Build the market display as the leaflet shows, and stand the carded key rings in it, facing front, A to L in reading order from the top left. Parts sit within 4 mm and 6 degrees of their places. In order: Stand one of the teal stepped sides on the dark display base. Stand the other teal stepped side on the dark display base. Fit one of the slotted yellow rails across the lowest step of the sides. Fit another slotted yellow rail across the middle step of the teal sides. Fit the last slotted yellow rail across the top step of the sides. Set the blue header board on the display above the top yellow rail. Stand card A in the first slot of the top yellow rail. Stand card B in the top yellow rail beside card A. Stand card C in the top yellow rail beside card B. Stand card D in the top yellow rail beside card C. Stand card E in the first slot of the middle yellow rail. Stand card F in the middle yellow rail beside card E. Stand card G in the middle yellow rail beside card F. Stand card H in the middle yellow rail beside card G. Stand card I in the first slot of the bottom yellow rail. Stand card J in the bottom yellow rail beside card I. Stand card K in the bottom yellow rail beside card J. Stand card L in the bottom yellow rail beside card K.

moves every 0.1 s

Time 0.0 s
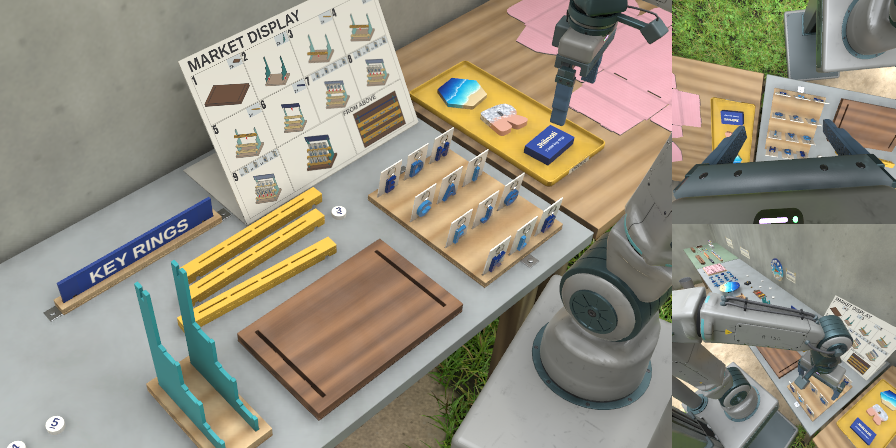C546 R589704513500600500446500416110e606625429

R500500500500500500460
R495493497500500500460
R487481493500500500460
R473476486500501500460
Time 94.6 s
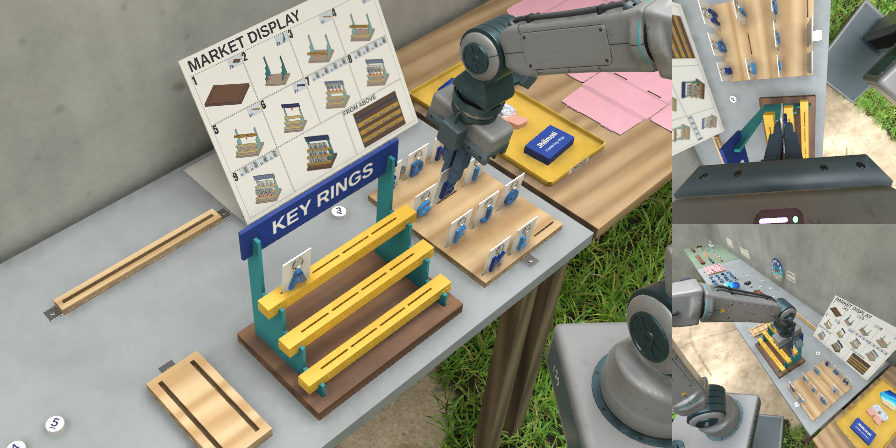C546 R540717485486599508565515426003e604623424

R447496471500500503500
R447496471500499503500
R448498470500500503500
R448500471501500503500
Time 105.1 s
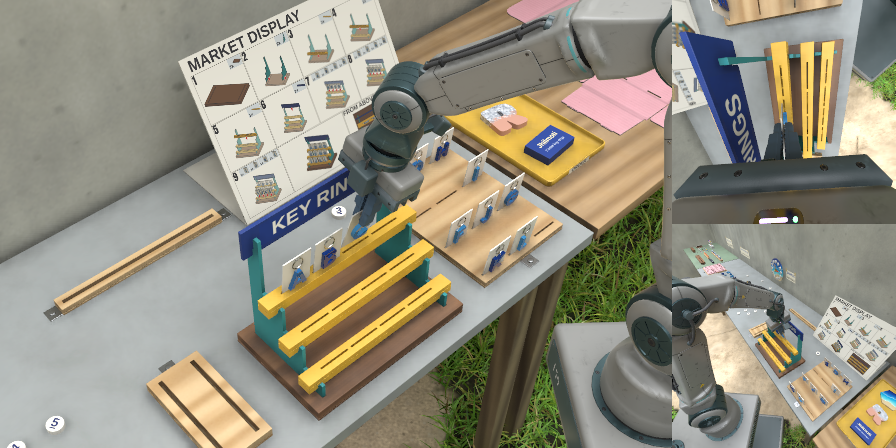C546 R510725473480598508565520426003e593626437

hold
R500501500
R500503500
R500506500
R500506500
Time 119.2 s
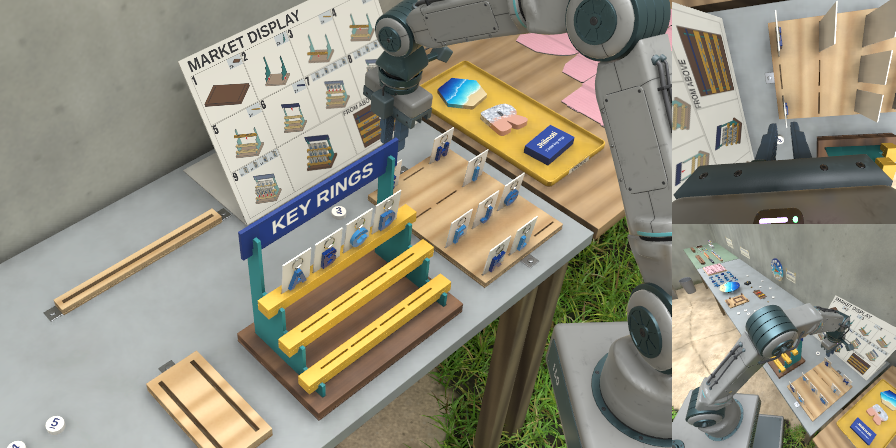C546 R525747537497600504566505425018e585648482

R500526500
R500512500
hold
R500499500
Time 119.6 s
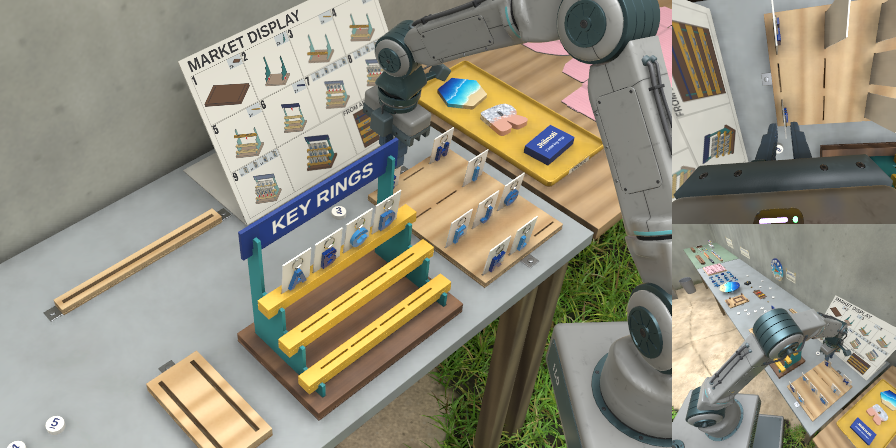C546 R525754537497600504566505425018e583651484

hold
R500501500
R500510501
R499521502
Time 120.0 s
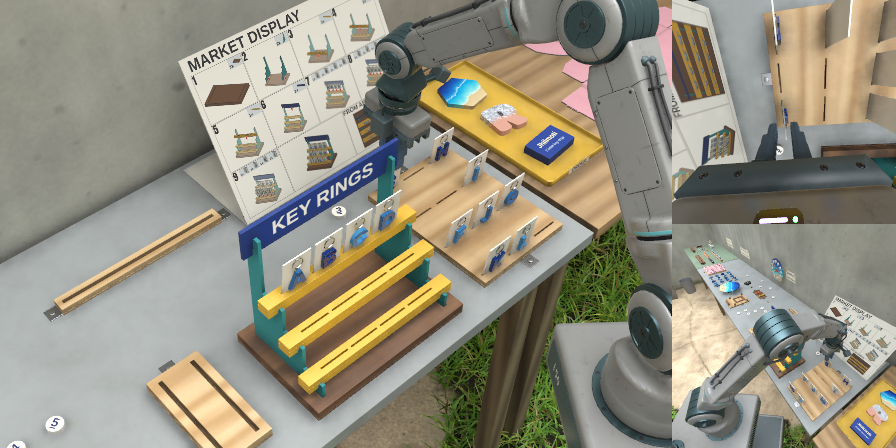C546 R525756537497600505566505425018e583651484

R499523501
R499517501
R500507500
hold
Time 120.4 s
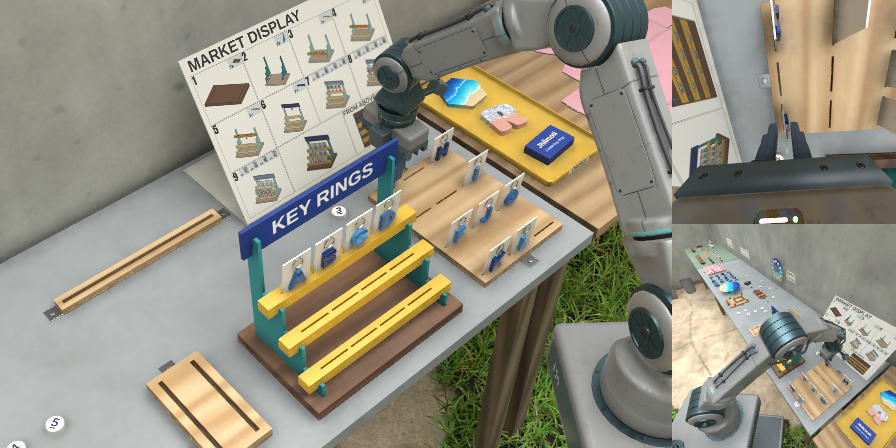C546 R525762538497600504566505425018e581654487

hold
R500500499500500500482
hold
hold
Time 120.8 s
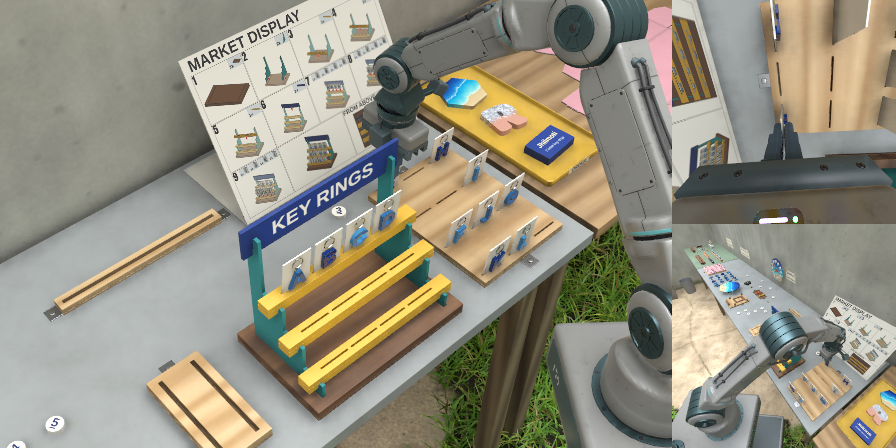C546 R525762538497600505566505425003e581654487

hold
R500498500
R500493500
R500489500
R500487499
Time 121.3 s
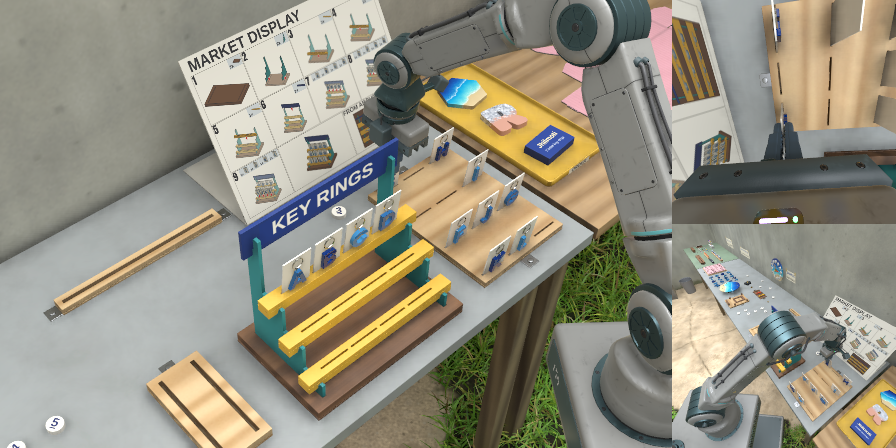C546 R525760538497600505566505425003e582653486

R501482499
R501471499
R502459497
R503450494
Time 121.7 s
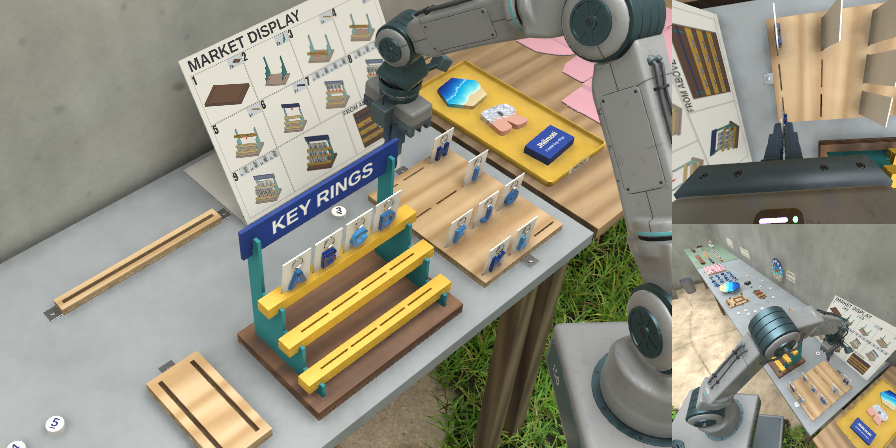C546 R526747537497600505566505425003e584649482

R505447488500500501500
R507447480501500502500
R510453471501500502500
R514461462500499502500
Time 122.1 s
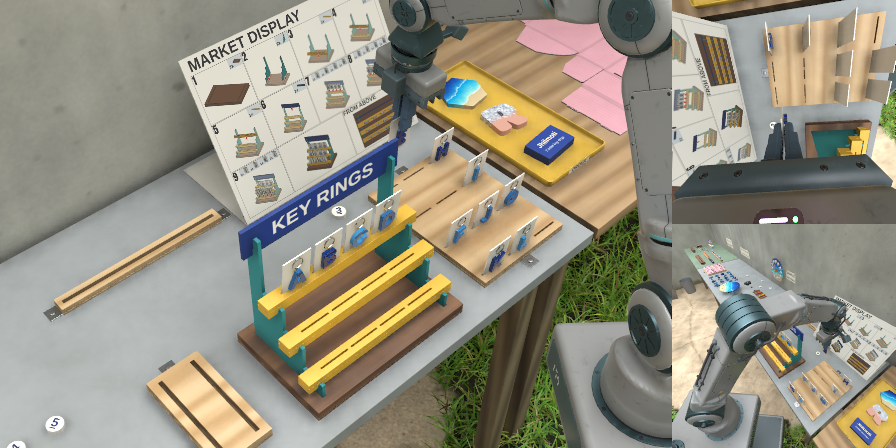C546 R528728530495600506565508425003e590638470

R516472455500499502500
R517483449500500503500
R515492445500500503500
R513499444500500502500
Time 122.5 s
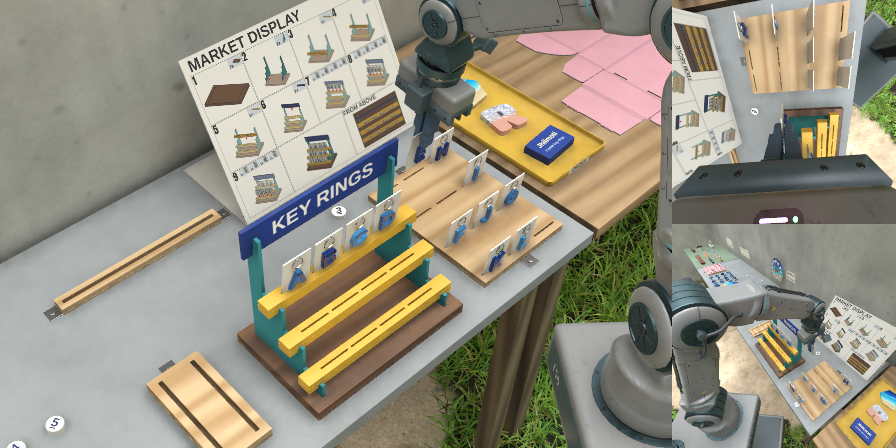C546 R535720507490599507566511425003e597628450

R508502443500500502500
R502504443500500503500
R495504443500499503500
R486504445500499503500
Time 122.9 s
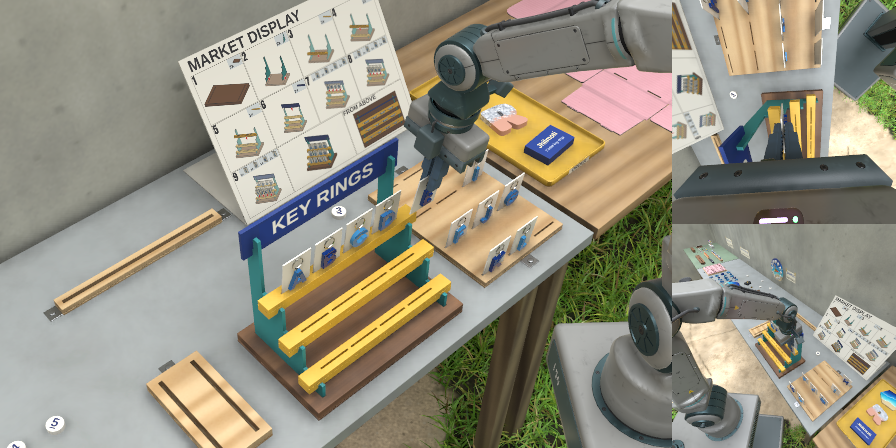C546 R535722485487599507566514426003e601624431

R477504448500500502500
R468504452500500502500
R463504456500500502500
R458504459500500503500
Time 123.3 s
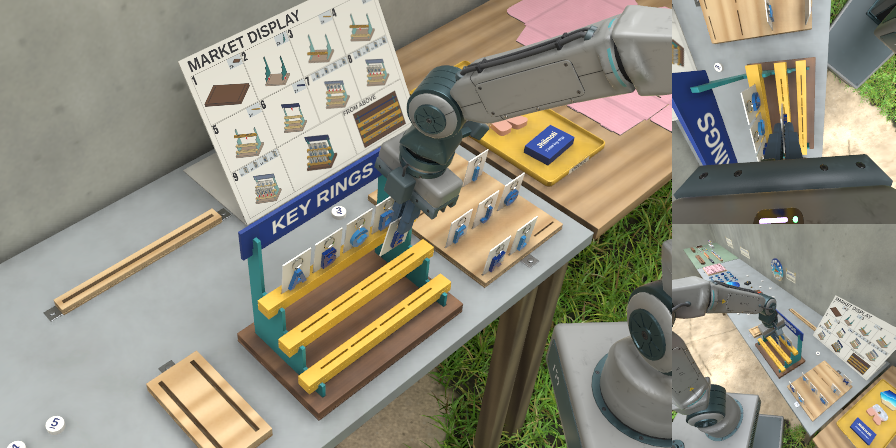C546 R521724466484598508565517426003e600624426

R456505461500499503500
R455508463500499503500e479506530
R455512467
R459517471500500502500
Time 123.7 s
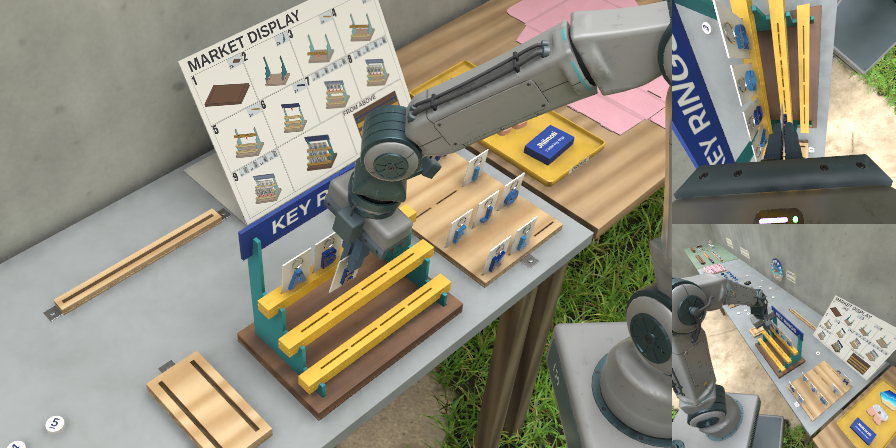C546 R506726453481598509565519426003e592626437

R466522476500500502500
R478525484
R489521493
R497512498
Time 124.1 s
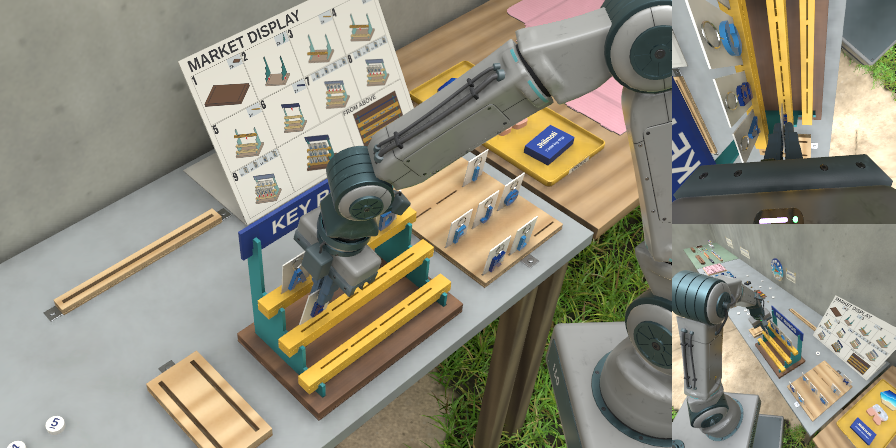C546 R495736446480597509565520426003e581630444

hold
hold
R500499500
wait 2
R500501500
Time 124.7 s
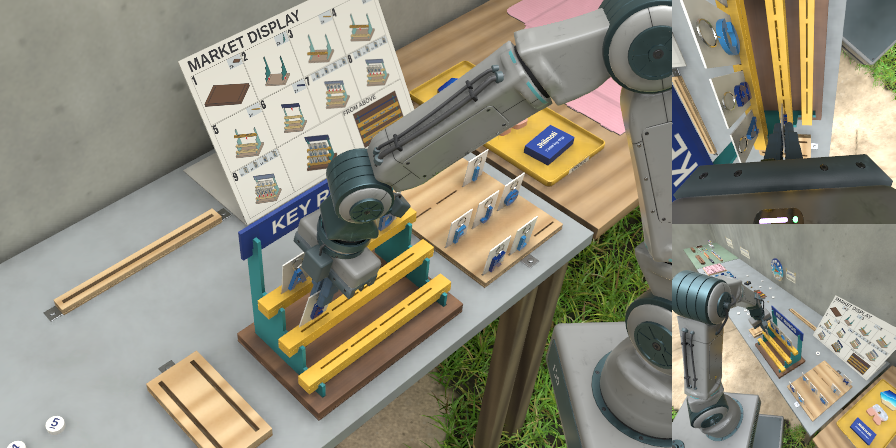C546 R495736446479597509565520426003e580630444

R500503500
R500505500
R501506500
R502504499
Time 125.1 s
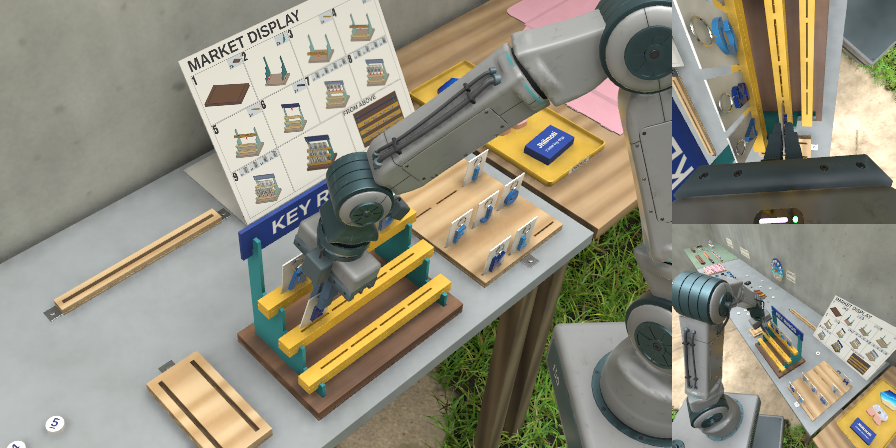C546 R495738446479597509565520427003e580631445

R503502498500500499500
R501501499498500498500
R499501502496500496500
R499501504495500495500
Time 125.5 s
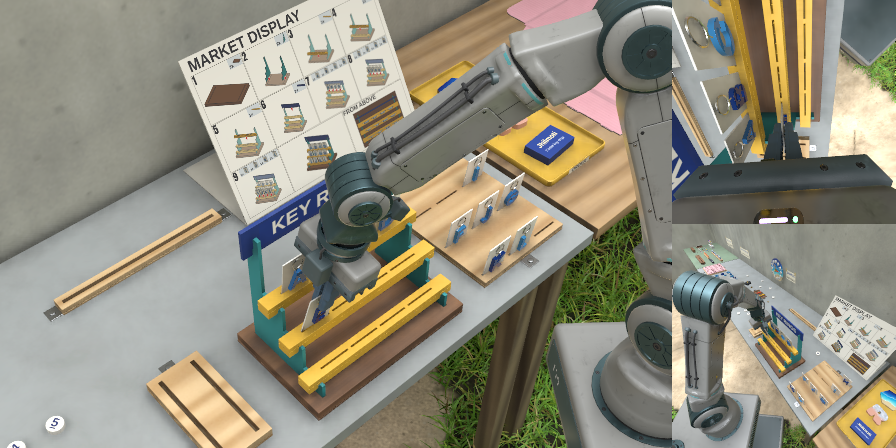C546 R496738446482598507565517426003e579631446

R499501505495500495500
R499500504496500495500
R498501502498501494500
R497503501501501493500
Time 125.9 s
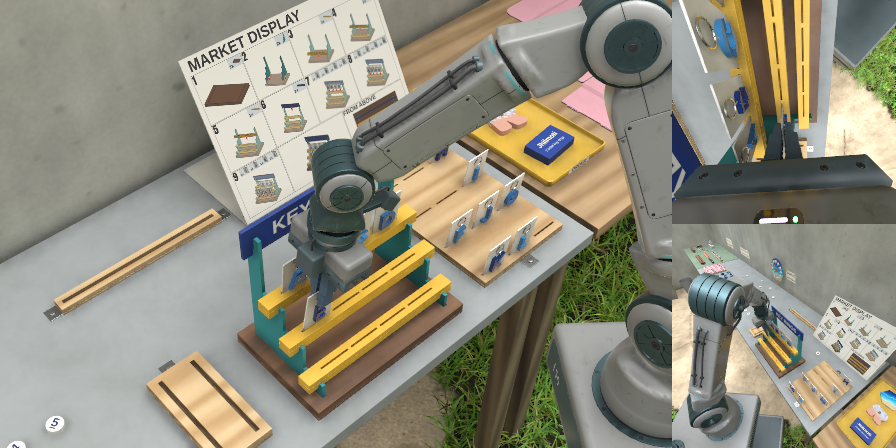C546 R495739448489599501566508425003e576634451

R496503500502500494500
R496503499502500495500
R496503499502500496500
R497503499
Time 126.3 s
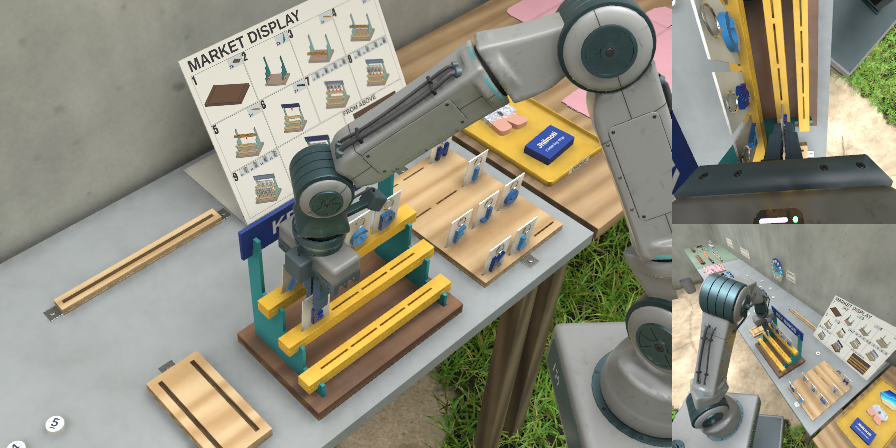C546 R494740447497600504566505425003e571636452

R499503499
hold
hold
hold
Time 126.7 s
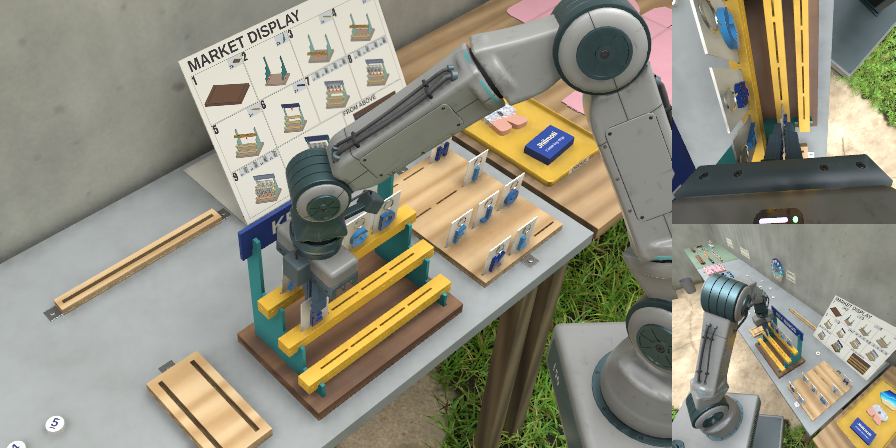C546 R494741447497600504566505425003e570637452

hold
R500501500500500500515
hold
hold
hold
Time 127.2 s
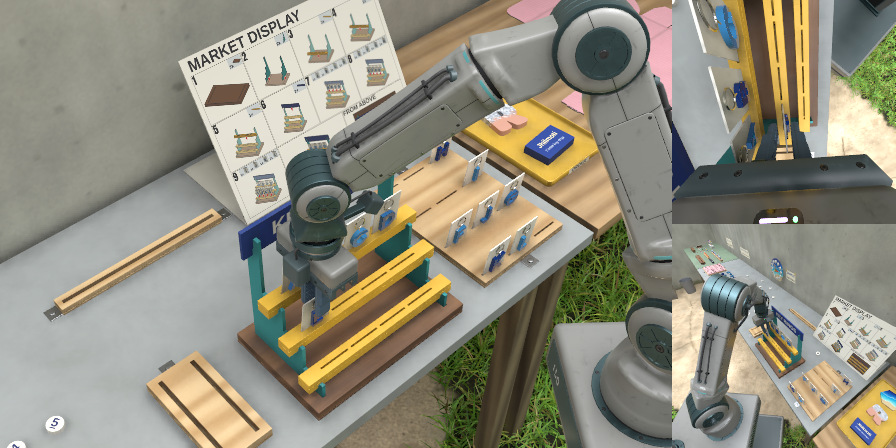C546 R494741447497600504566505425018e570637452

R500498500
R501484499
R503469500
R515470505
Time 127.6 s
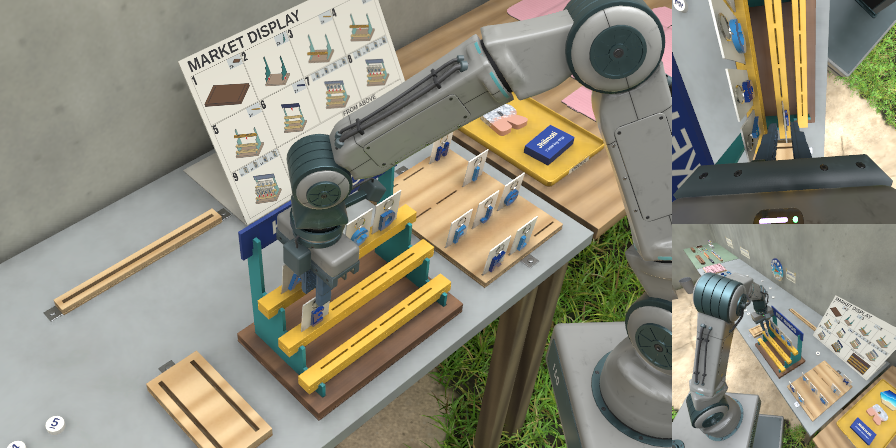C546 R494733447497600505566505425018e573635450

R530484513
R543495520
R548497523
R550498526
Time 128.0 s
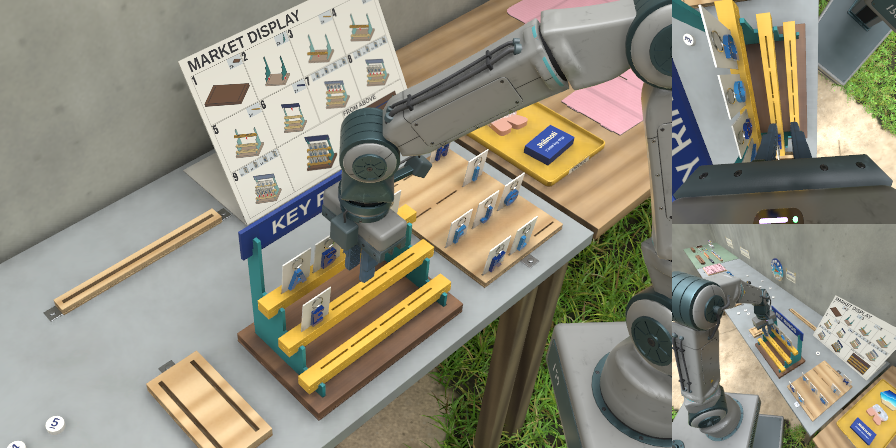C546 R511730455497600504566505425018e586628443

R549498528
R547498532
R545498534
R541498539
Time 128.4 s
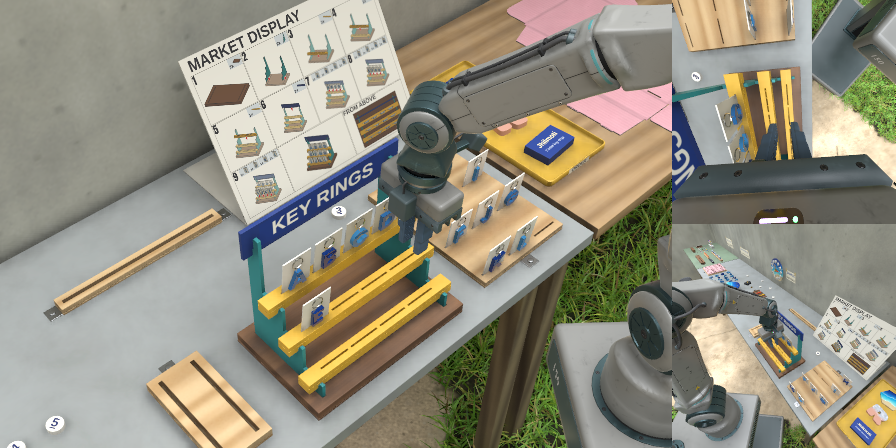C546 R530730467497600504566505425018e598624433

R538498543
R533498547501500500500
R529499549
R526502550
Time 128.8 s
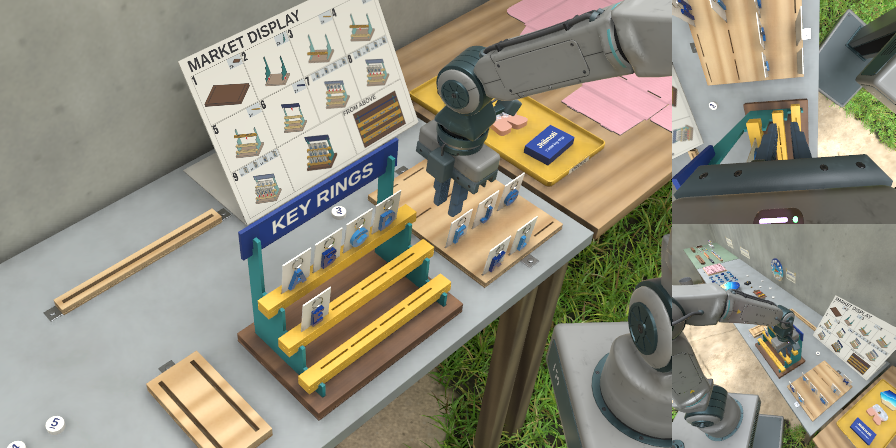C546 R543729486497600504566505425018e601624432

R524508550
R520520546e503507539
R516532540
R511540529
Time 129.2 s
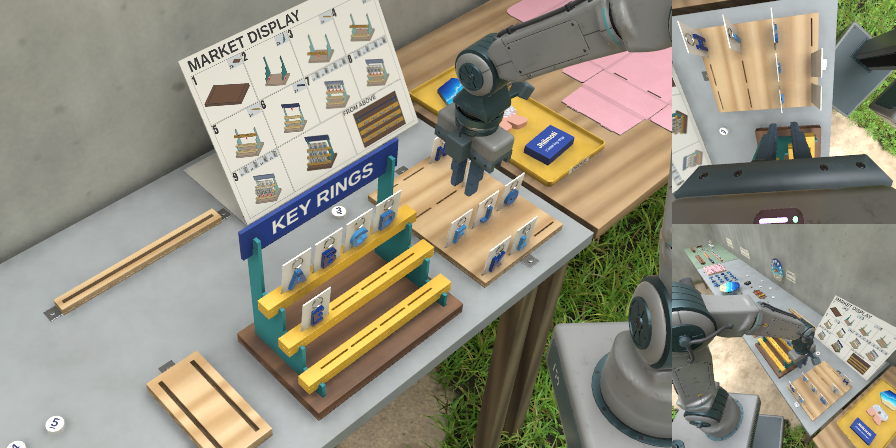C546 R551738503497600504566505425018e601627447

R506544518
R502540507
R501532503
R500518501
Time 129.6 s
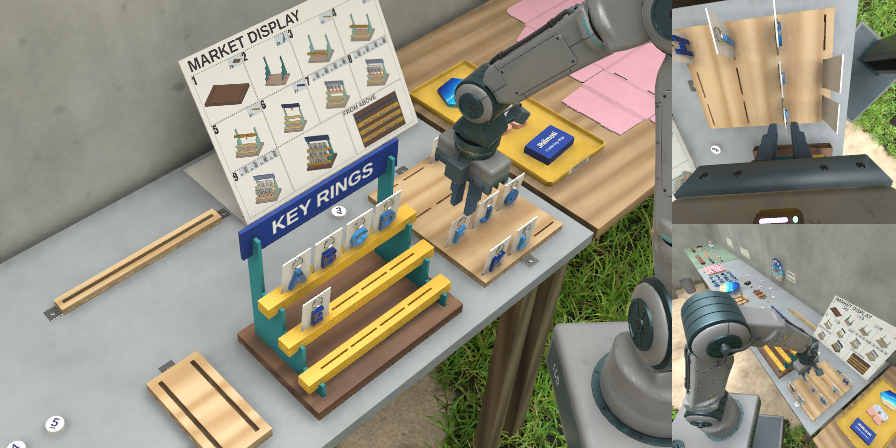C546 R552753507497600504566505425018e599632460

hold
hold
hold
R500512500
